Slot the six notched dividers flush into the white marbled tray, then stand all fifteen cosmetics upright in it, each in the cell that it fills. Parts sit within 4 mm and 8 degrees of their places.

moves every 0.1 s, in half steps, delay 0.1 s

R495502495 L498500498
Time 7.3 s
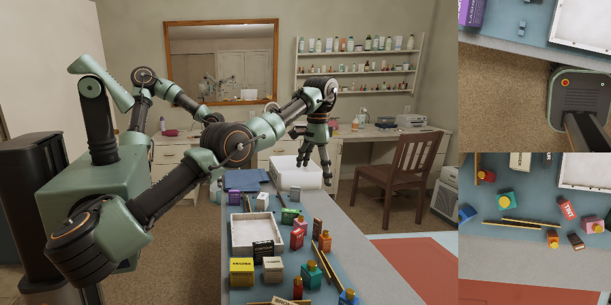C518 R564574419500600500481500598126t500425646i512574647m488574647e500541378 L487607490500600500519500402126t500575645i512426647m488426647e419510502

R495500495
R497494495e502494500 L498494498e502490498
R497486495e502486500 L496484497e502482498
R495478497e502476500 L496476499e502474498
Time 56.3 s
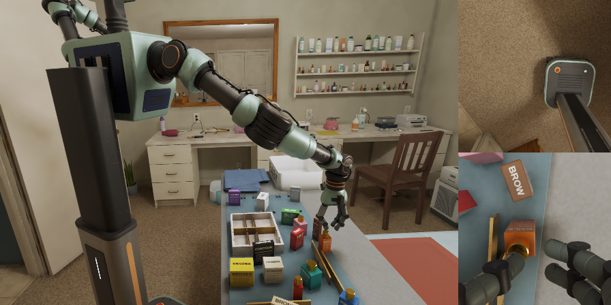C518 R589634432500600500599500516016t500483646i512516646m488516647e525538400 L387528576500600499586499449126t500575645i512426647m488426647e333430532

B460485456
B458484455
B467488465
B482493479
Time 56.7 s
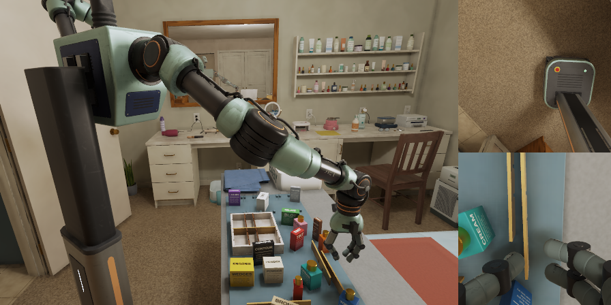C518 R582634394500600501600500505016t500483646i512516646m488516647e517537375 L398526558500600500580500439126t500575645i512426647m488426647e337430525

hold
hold
hold
hold
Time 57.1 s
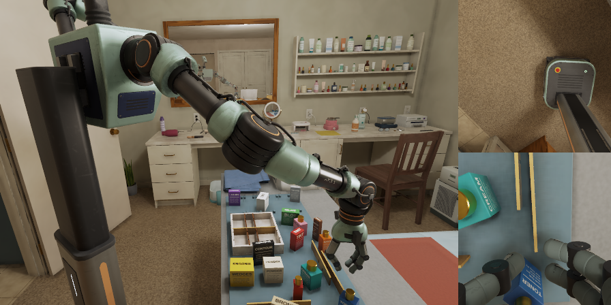C518 R580633390500600500600500503016t500483646i512516646m488516647e514538367 L400528559500600499578499438126t500575645i512426647m488426647e340430523

hold
hold
hold
hold
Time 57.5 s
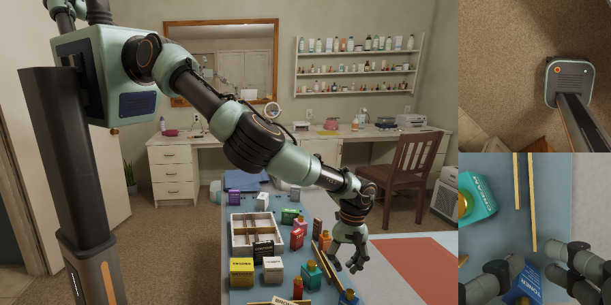C518 R580634388500600501600500503016t500483646i512516646m488516647e514537367 L400526556500600500578500438126t500575645i512426647m488426647e340430523

hold
R500520510
R498542508
R495560503
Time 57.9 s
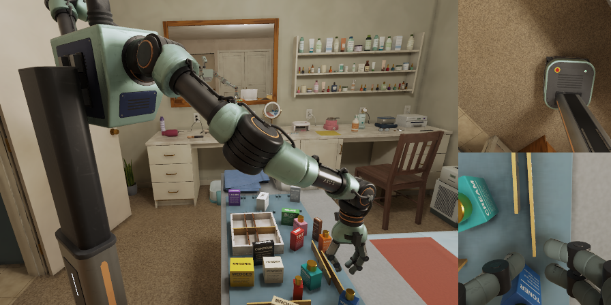C518 R580636390500600500600500503016t500483646i512516646m488516647e513539368 L400527559500600499578500438126t500575645i512426647m488426647e340430523

R496570499t500505500i500496500m500495500
R498568500498500500500
R498552502498500500500t500506500i500496500m500495500
R497530504t500506500i500495500m500494500
